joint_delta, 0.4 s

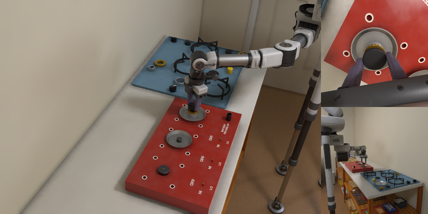R joints -83 96 96 60 82 88 154, 631 531 120, 0 0 -100, -76 65 0, 48. Torso joints 634. Base. Camera 316 1848 1164, 26 -74 -62, -93 -36 4

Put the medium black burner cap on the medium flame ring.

R500495503500503495500496 B500500500
